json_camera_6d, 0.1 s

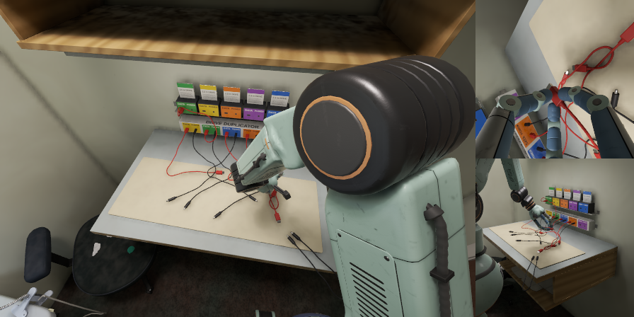R 128 76 727, 42 13 90, -83 45 32, 12, tips 0 -12 146, 13 6 147, -13 6 147. Base. Head 8 50. Camera 1555, 0 -64 -77
{"arm": {"position": [0.128, 0.076, 0.727], "rotation": [0.367, 0.882, -0.296, -0.831, 0.454, 0.322], "gripper": 0.012, "thumb": [0.000, -0.012, 0.146], "index": [0.013, 0.006, 0.147], "middle": [-0.013, 0.006, 0.147]}, "base": [0.000, 0.000, 0.000], "head": [0.141, 0.871]}

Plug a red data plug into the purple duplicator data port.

{"arm": {"position": [0.128, 0.070, 0.734], "rotation": [0.513, 0.812, -0.278, -0.762, 0.580, 0.288], "gripper": 0.000, "thumb": [0.000, -0.012, 0.147], "index": [-0.009, 0.003, 0.136], "middle": [0.008, 0.003, 0.137]}, "base": [0.000, 0.000, 0.000], "head": [0.141, 0.872]}
